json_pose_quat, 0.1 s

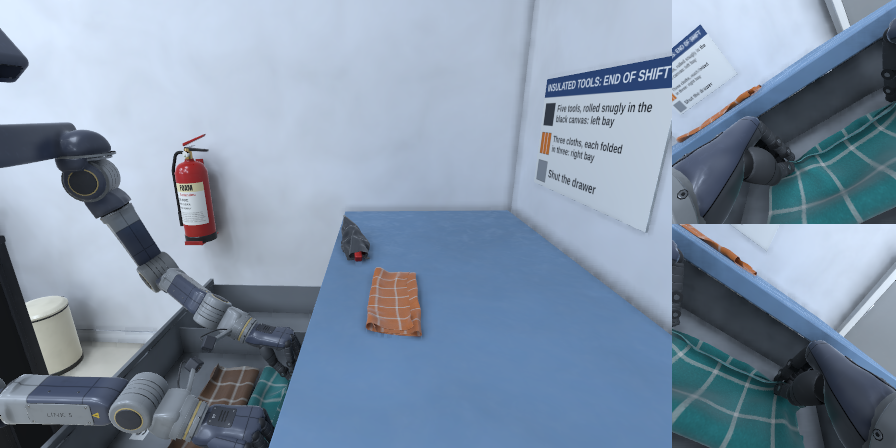R 612 -148 717, 43 12 -89, 90 1 43, 0, tips 15 40 126, 22 53 126, 4 51 126, -13 47 122, -27 49 109. L 610 44 717, 43 -12 -89, -90 -1 -43, 0, tips 15 -38 125, 22 -50 125, 3 -49 126, -13 -47 122, -28 -49 109. Base. Camera 803 -609 1282, -12 95 -30, 99 11 -4
{"right": {"position": [0.612, -0.148, 0.717], "rotation": [0.116, 0.676, 0.700, 0.198], "gripper": 0.000, "thumb": [0.015, 0.040, 0.126], "index": [0.022, 0.053, 0.126], "middle": [0.004, 0.051, 0.126], "ring": [-0.013, 0.047, 0.122], "little": [-0.027, 0.049, 0.109]}, "left": {"position": [0.610, 0.044, 0.717], "rotation": [0.114, -0.682, 0.695, -0.200], "gripper": 0.000, "thumb": [0.015, -0.038, 0.125], "index": [0.022, -0.050, 0.125], "middle": [0.003, -0.049, 0.126], "ring": [-0.013, -0.047, 0.122], "little": [-0.028, -0.049, 0.109]}, "base": [0.000, 0.000, 0.000]}

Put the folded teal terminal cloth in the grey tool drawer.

{"right": {"position": [0.616, -0.148, 0.713], "rotation": [0.122, 0.675, 0.699, 0.204], "thumb": [0.016, 0.061, 0.118], "index": [0.020, 0.040, 0.122], "middle": [0.005, 0.045, 0.123], "ring": [-0.013, 0.048, 0.122]}, "left": {"position": [0.614, 0.045, 0.713], "rotation": [0.121, -0.680, 0.693, -0.206], "thumb": [0.016, -0.054, 0.120], "index": [0.020, -0.040, 0.122], "middle": [0.004, -0.045, 0.124]}}
